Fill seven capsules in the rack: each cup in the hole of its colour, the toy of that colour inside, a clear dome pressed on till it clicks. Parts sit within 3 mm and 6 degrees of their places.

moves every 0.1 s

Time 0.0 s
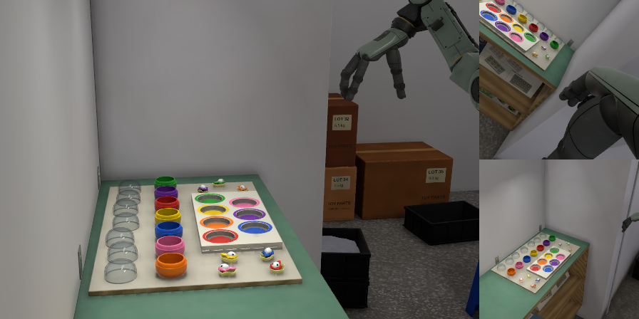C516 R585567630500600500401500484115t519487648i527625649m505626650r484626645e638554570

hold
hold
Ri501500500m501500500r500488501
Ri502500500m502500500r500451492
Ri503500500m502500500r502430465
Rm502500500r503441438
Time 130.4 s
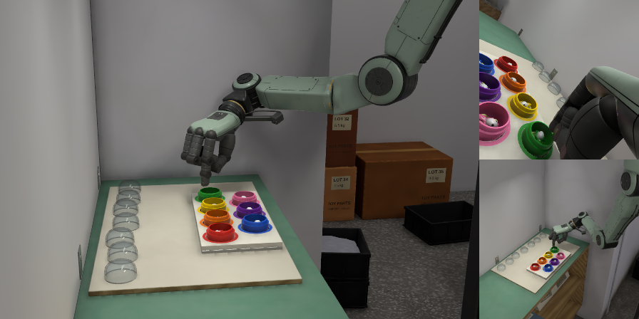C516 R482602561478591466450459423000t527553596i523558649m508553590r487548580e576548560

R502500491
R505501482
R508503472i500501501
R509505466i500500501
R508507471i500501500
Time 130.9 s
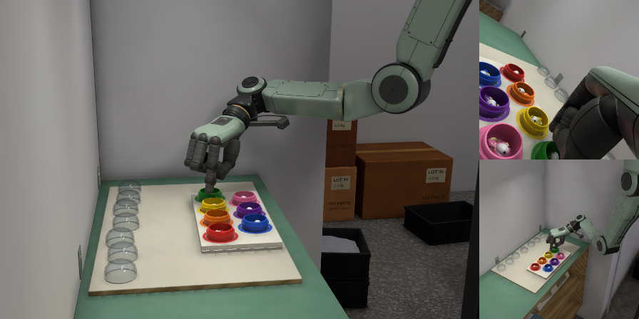C516 R485603550478592466450460423000t527553596i523557649m508553590r487548580e583551553

R506509480
R503509489
R501507496
Ri499503501
hold
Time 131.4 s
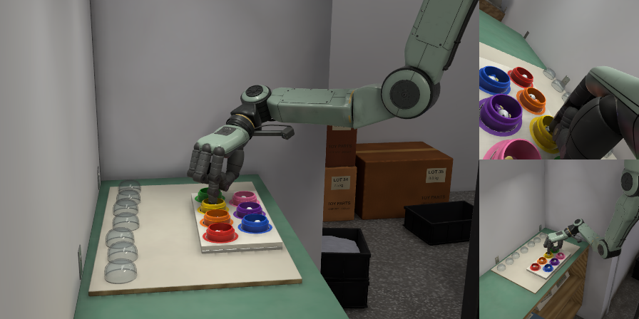C516 R487607544478591466450459423000t527553596i523558649m508553590r487548580e586552550

hold
R501502500i500502501
R502502500
R502501500i499500500
R502500499i500496499
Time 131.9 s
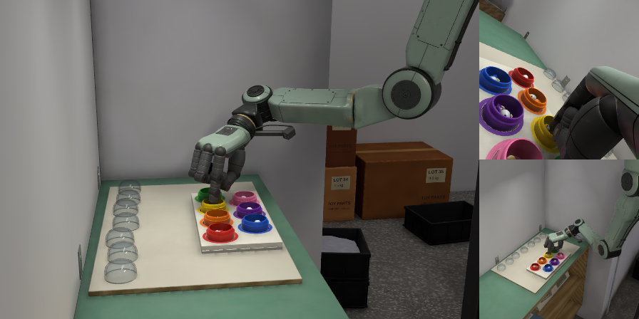C516 R488607544477591466450459423000t527553596i523560650m508553590r487548580e586552550

R501498499
R500494500i501496498
R499489501
R497489502i500501500
R495493503
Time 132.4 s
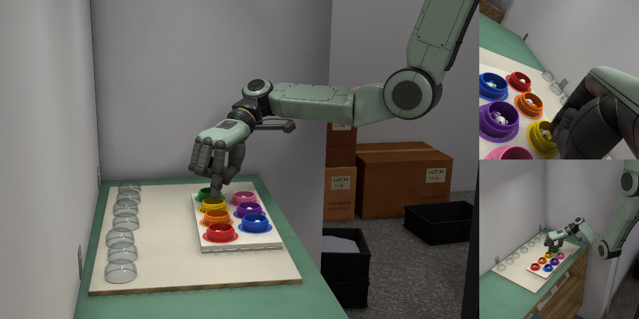C516 R487603544478591466450460423000t527552597i524556648m508553590r487548580e586552550

R496497503
hold
R500500500
hold
R501500499
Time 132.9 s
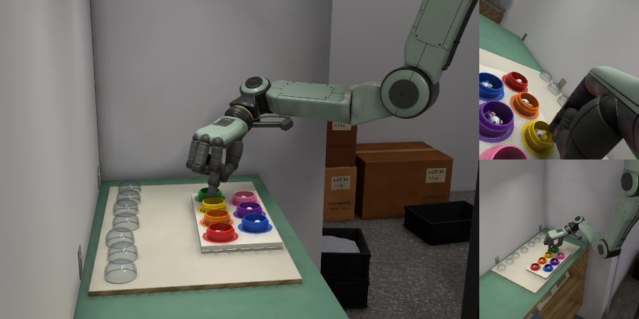C516 R486602545478591466450459423000t527552597i524556648m508553590r487548580e585552550

R502504497
R503508495
R503509495
R501508497
R501507499
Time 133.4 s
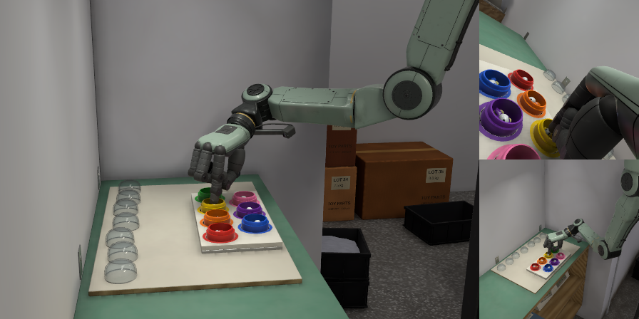C516 R487606543478591466450459423000t527552597i524556648m508553590r487548580e586552549

R500505500
Ri499502501
R500502500i499503501
R501502500
R501502501
